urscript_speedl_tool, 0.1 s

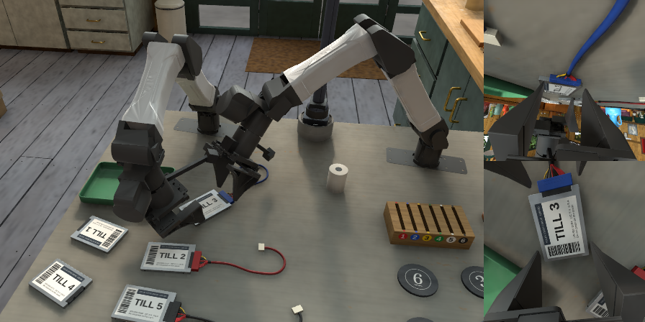R -111 663 676, 23 96 19, 63 0 -78, 75. L -29 662 736, -52 74 -43, 63 -1 -78, 58. Camera 687, 0 62 79, 100 0 0

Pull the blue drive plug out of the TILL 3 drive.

speedl(in_tool([-0.008, 0.000, 0.025, 0.00, 0.00, 0.00]), a=5) # right
rq_move(0) # right
speedl(in_tool([0.018, -0.002, 0.024, 0.00, 0.00, 0.00]), a=5) # left
rq_move(58) # left
